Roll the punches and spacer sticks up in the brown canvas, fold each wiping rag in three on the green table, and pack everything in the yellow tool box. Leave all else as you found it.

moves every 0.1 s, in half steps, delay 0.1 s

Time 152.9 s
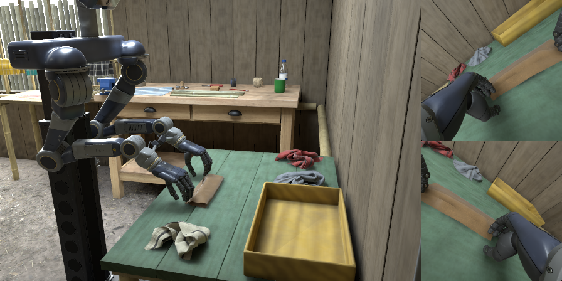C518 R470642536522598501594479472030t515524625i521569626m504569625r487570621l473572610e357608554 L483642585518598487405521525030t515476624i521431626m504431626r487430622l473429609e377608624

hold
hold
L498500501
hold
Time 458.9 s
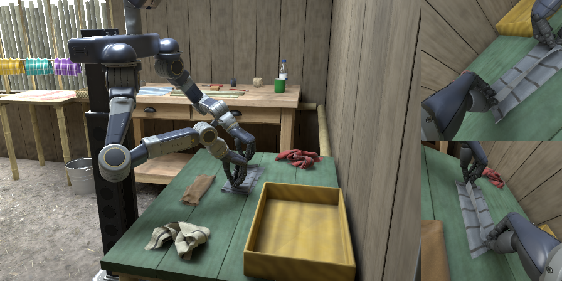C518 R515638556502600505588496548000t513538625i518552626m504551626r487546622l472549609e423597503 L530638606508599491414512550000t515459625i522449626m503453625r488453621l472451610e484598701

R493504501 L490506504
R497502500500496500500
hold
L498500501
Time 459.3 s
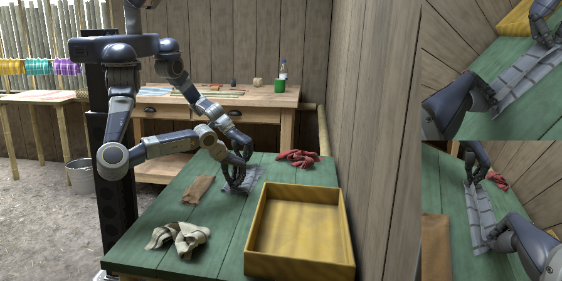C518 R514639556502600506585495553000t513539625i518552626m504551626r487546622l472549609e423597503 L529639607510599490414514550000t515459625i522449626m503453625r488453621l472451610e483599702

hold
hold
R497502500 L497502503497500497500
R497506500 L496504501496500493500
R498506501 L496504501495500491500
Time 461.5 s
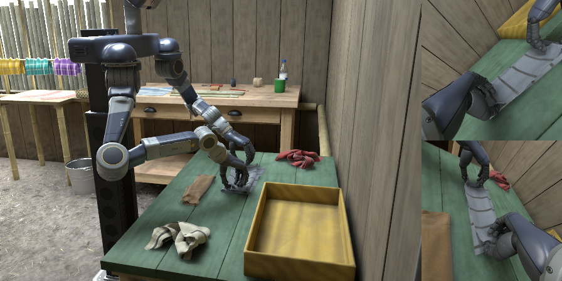C518 R513641556502600506584495553026t515526624i521567626m504567625r487568621l472570609e422597503 L528641607516598486415521549026t515474624i521432625m504433625r488432621l472430609e478600704

R493500498 L493498504
R493500498 L493498504
R495498497 L493500504
R496498498
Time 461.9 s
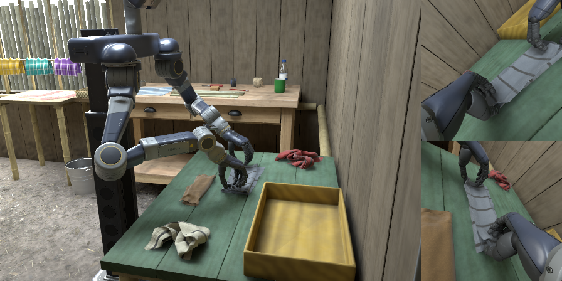C518 R512641556502600506584495553026t515526624i521567625m504567625r487568621l472570609e421597503 L527641608516598486415521549026t515474624i521433625m504433625r488432621l472430609e477599705

hold
R497500500 L497498500
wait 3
R498498501
R497498500 L497498503
R496494498 L493496504
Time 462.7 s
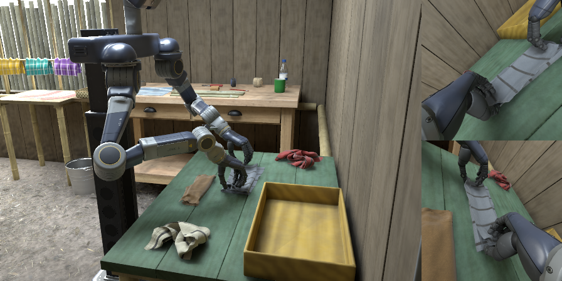C518 R512641555502600506584495553026t515526624i521567625m504567625r487568621l472570609e421597503 L526640608516598486415521549026t515474624i521433625m504433625r488432621l472430609e477599705

R493492498 L490494504
R490488495 L487492506
R488484495 L487488509
R488476492 L489482512
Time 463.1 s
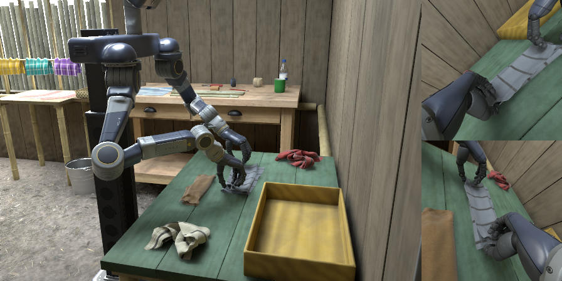C518 R510639554502600505584495553026t515526624i521567625m504567625r487568621l472570609e419596502 L524639609516598486415521549026t515474624i521433625m504433625r488432621l472430609e476598706

R489468491502502499500 L491474514
R492464488500506500500 L497468518503500503500
R494462484500512500500 L504464523504500505500
R497462481500518500500 L511464525504500507500
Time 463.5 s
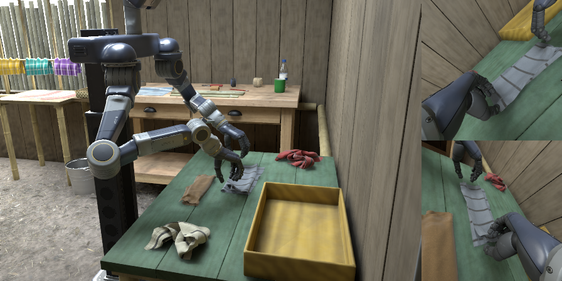C518 R509632552503600506586495551026t515526624i521567625m504567625r487568621l472570609e417594501 L523633612515598487415519549026t515474624i521433625m504433625r488432621l472430609e476596709

R500462476498522501500 L517468528505500509500
R502462477498524501500 L517468528505502509500
R502464477498524501500 L515468527505502509500
R501470480498522501500 L513472524505500509500
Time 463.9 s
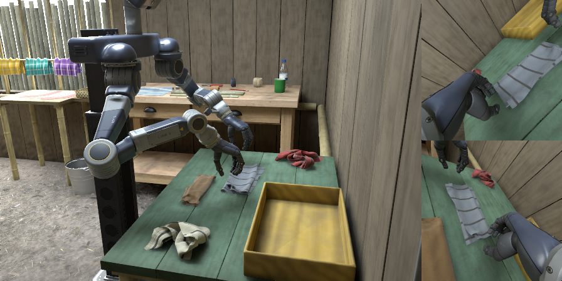C518 R509624547503600505593495536026t515526624i521567625m504567625r487568621l472570609e416594500 L527626618508599491414512550026t515474624i521433625m504433625r488432621l472430609e481590712

R501476483500518500500e508494493 L510476518504500507500
R501484492500510500500 L505486512
R499492496500504500500 L502494506
hold
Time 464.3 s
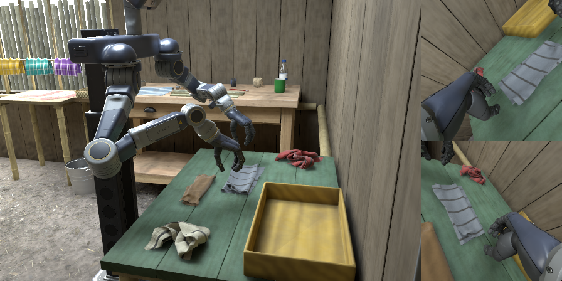C518 R510620544503600504597496525026t515526624i521567625m504567625r487568621l472570609e417593499 L529622622504600493414507551026t515474624i521433625m504433625r488432621l472430609e484584715

hold
hold
L501498502t500502500i500498500m500498500r500498500l500498500
L507498502
L524496506m500498500
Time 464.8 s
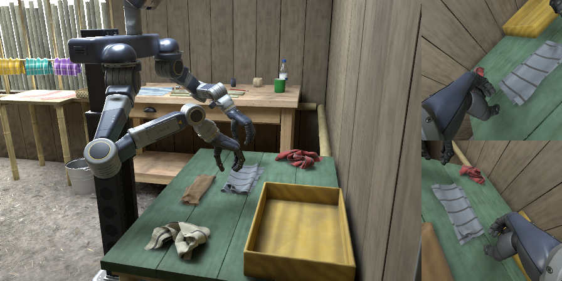C518 R510620544503600504597496525026t515526624i521567625m504568625r487568621l472570609e417593499 L529622622504600493414507551027t515474624i521432625m504433625r488431621l472430609e484584715

L542494511
L557494517
L565494517e524472500
L570492519
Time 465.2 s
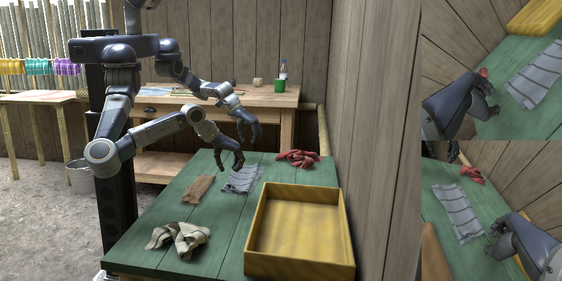C518 R510620544503600504597496525026t515526624i521567625m504567625r487568621l472570609e417593499 L539621624504600493414507551030t515476624i521431625m504431625r488430621l472428609e488580715

L568494517500502500500
L568500515500508500500
L569504512500514500500
L569510509498520501500
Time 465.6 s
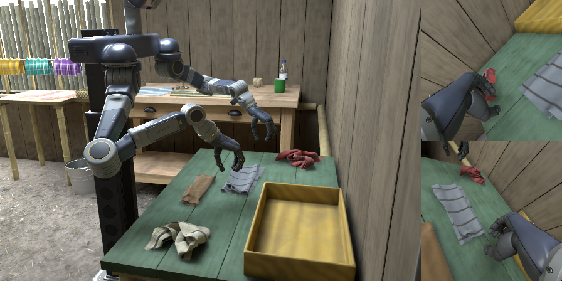C518 R510620544503600504597496525026t515526624i521567625m504567625r487568621l472570609e417593499 L553621627503600493415506553030t515476624i521431625m504431625r488430621l472428609e492576714

L568514507496524501500
L562514507496524501500e530484482
L549512505497520500500e525492480
L530506503499514498500e517500486
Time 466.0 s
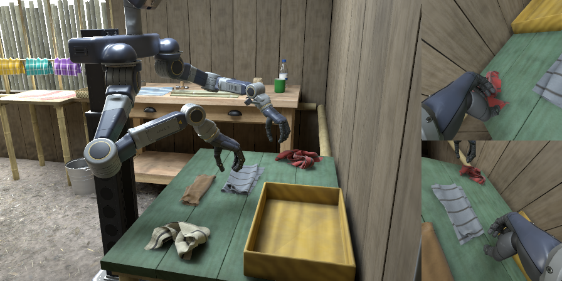C518 R510620544503600504597496525026t515526624i521567625m504567625r487568621l472570609e417592499 L569624629500600491426506567030t515476624i521431625m504431625r488430621l472428609e500571710

L511504501e508504491
L503500500500502500500e503504495
Le502500499
hold
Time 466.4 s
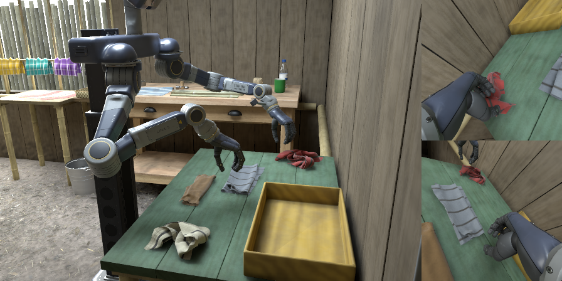C518 R510620544503600504597496525026t515526624i521567625m504567625r487568621l472570609e417593499 L572625629499600490430507571030t515476624i521431625m504431625r488430621l472428609e501572709

hold
Lt500498500i500501500m500501500r500501500l501501500
L496500501502502496500t500499500
L493504498506506492500
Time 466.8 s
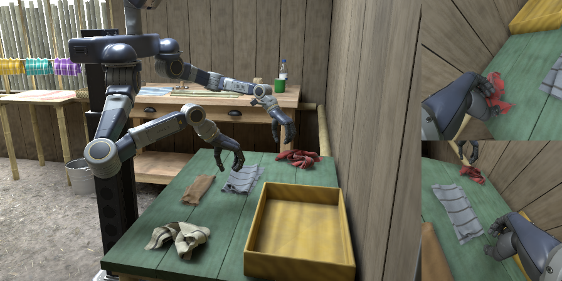C518 R510620544503600504597496525026t515526624i521567625m504567625r487568621l472570609e417593499 L572625629501600491430507571028t515475624i521431625m504431625r488431621l473429609e501571709

L490508495509512489500
L489512494512516487500
L486516493517516483500
L486518493518518481500
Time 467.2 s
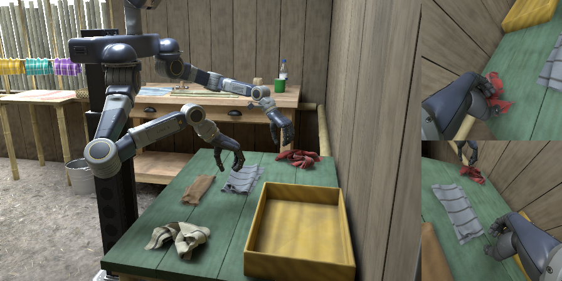C518 R510620544503600504597496525026t515526624i521567625m504567625r487568621l472570609e417593499 L571627628508600498437507578028t515475624i521432625m504432625r488431621l473429609e501571709

L486518493518518481500
L485518495517518483500
L486516493515518481500
L488516495517516483500e503498497
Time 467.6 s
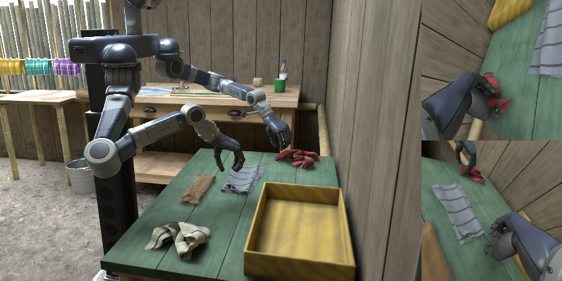C518 R510620544503600504597496525026t515526624i521567625m504567625r487568621l472570609e417593499 L569631627523597509449504586028t515475624i521432625m504432625r488431621l473429609e501571709

L488518495515514484500e505498496
L492518497509512489500e503504495
L497518500506506495500e502508496
L500516503503502497500
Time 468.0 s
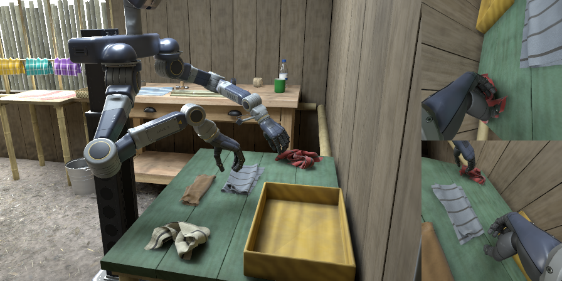C518 R510620544503600504597496525026t515526624i521567625m504567625r487568621l472570609e417593499 L568636627534593516458500591028t515475624i521432625m504432625r488431621l473429609e501572708

L501516502
L501516502
L501516502
L501516502
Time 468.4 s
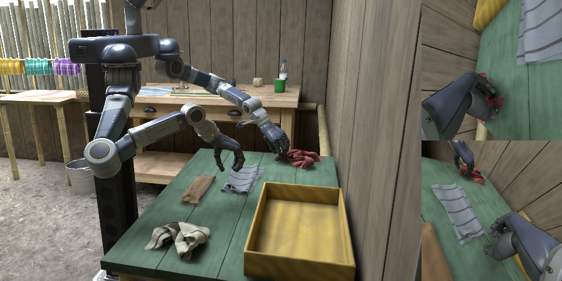C518 R510620544503600504597496525026t515526624i521567625m504567625r487568621l472570609e417593499 L568639627534593516458500591028t515475624i521432625m504432625r488431621l473429609e501574708

L501516502
L501514502
L501510502
L498506501
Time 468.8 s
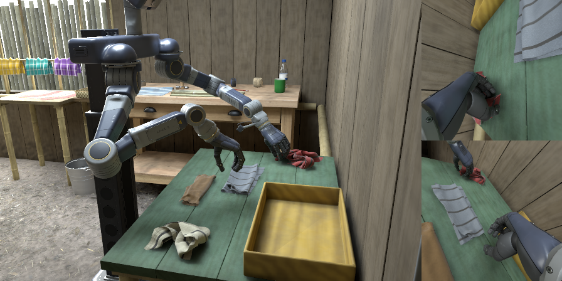C518 R510620544503600504597496525026t515526624i521567625m504567625r487568621l472570609e417593499 L569643627534593516458500591028t515475624i521432625m504432625r488431621l473429609e501576707

L498502501
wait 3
Lt500498500i500503500m500503500r500502500l500502500
Lt500495500i500505500m500505500r500504500l500505500
Li500505500m500505500
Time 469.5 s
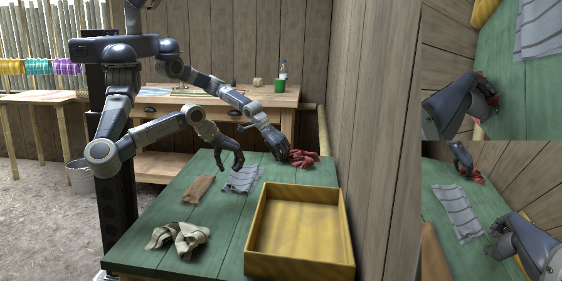C518 R510620544503600504597496525026t515526624i521567625m504567625r487568621l472570609e417593499 L569643628534593516458500591027t515475624i521432625m504432625r488431621l473430609e501576707

Lt500496500i500505500m500505500r500504500l500505500
Lt500496500i500505500m500505500r500504500l500505500
Lt500496500i500505500m500506500r500504500
Lt500496500i500506500m500506500r500504500l500504500
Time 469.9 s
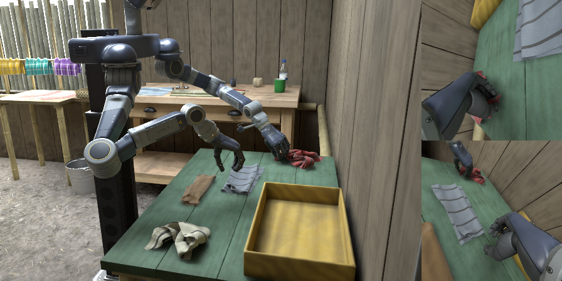C518 R510620544503600504597496525026t515526624i521567625m504567625r487568621l472570609e417593499 L569643628534593516458500591015t515469624i521439626m504439626r488436621l473436609e501576707

Lt500496500i500506500m500506500r500504500l500504500
Lt500496500i500506500m500506500r500504500l500505500
Lt500496500i500506500m500506500r500504500l500505500
Lt500496500i500506499m500506499r500504500l500505500
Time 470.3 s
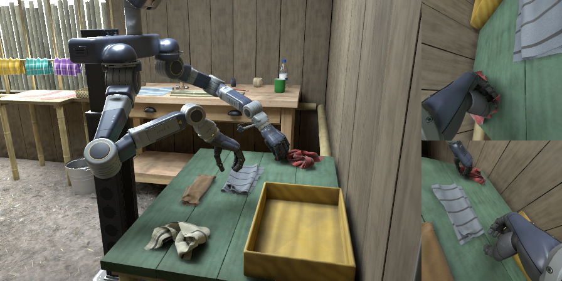C518 R510620544503600504597496525026t515526624i521567625m504567625r487568621l472570609e417593499 L569643628534593516458500591002t515464624i521446626m504447626r488442621l472442609e501576707

Lt500495500i500507498m500506499r500504500l500505500
Lt500494499r500504500l500505500
Lt500495499i500503499m500502499r500506500l500505500
Lt501484495i499509497m501505498r500507500
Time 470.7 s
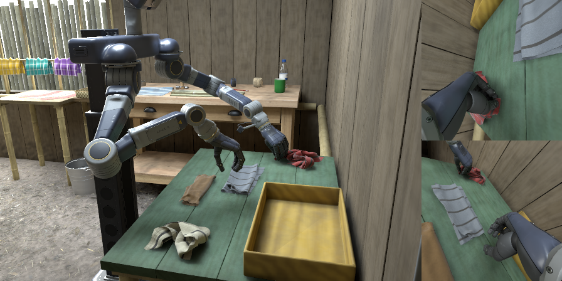C518 R510620544503600504597496525026t515526624i521567625m504567625r487568621l472570609e417593499 L569643628534593516458500591000t515464625i521449626m504451626r488446621l472448609e501576707

Lt502475490i498514494m501508496
Lt503471487i498517493m501509495
L499500498
L499500496
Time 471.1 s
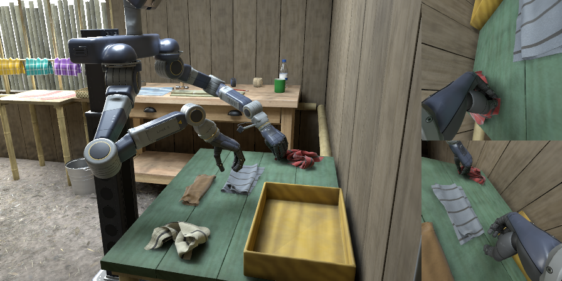C518 R510620544503600504597496525026t515526624i521567625m504567625r487568621l472570609e417593499 L569643628534593516458500591000t515462625i520449626m504451626r488453621l472451609e501576707

hold
hold
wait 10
L500494500
L500488500
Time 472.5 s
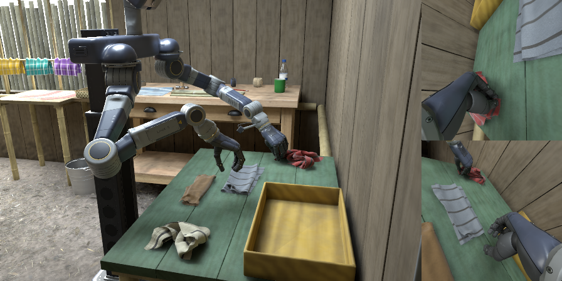C518 R510620544503600504597496525026t515526624i521567625m504567625r487568621l472570609e417593499 L569643627534593516458500591000t515462625i521449626m504451626r488453621l472451609e501576706

L497480500
L498474501
L501470502
L500472500
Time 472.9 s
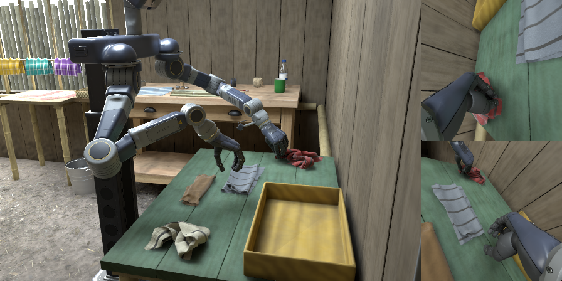C518 R510620544503600504597496525026t515526624i521567625m504567625r487568621l472570609e417593499 L569640627534593516458500591000t515462625i521449626m504451626r488453621l472451609e502574707

L497478500
L498486501
L500492500
hold
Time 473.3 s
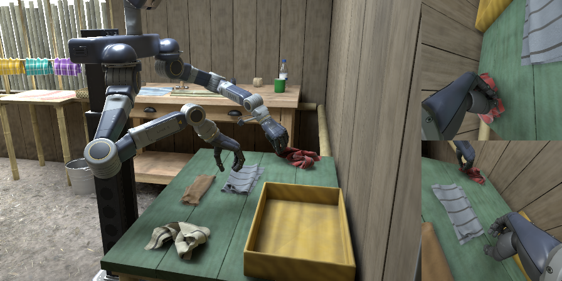C518 R510620544503600504597496525026t515526624i521567625m504567625r487568621l472570609e417593499 L570635627534593516458500591000t515462625i521449626m504451626r488453621l472451609e502572708

hold
hold
L497496500
L499490498
L502474496e511480498
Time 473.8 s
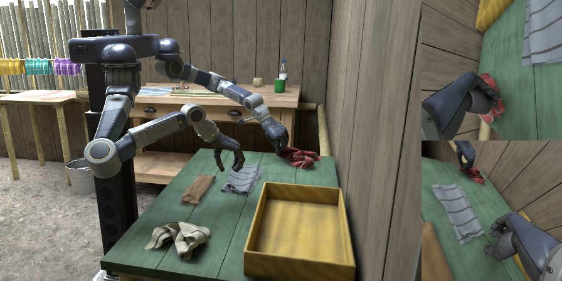C518 R510620544503600504597496525026t515526624i521567625m504567625r487568621l472570609e417593499 L570634627534593516458500591000t515462625i521449626m504451626r488453621l472451609e502572708

L505460490
L506446489
L508438488
L509434486
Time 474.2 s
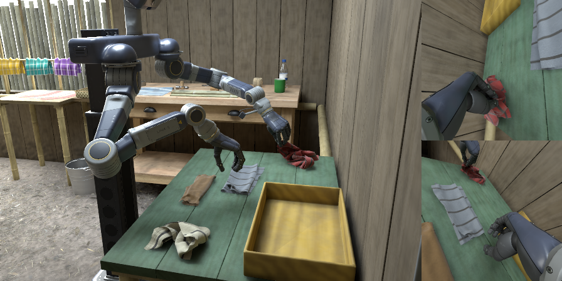C518 R510620544503600504597496525026t515526624i521567625m504567625r487568621l472570609e417593499 L571625625534593516458500591000t515462625i521449626m504451626r488453621l472451609e505567708

L508434485e519460491
L508434485e519456491
L508434485
L508434488
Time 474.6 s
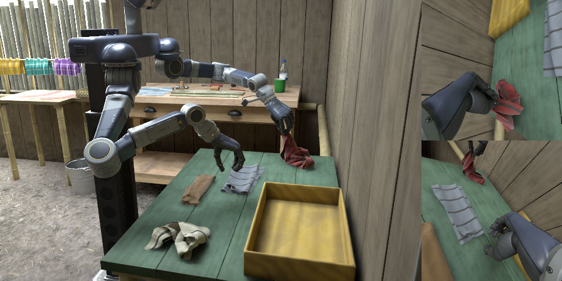C518 R510620544503600504597496525026t515526624i521567625m504567625r487568621l472570609e417592499 L574611622534593516459500591000t515462625i521449626m504451626r488453621l472451609e509559706

L508434485498502501500
L507436483498504504500
L504438480499508508500
L502438475498512513500e522466473
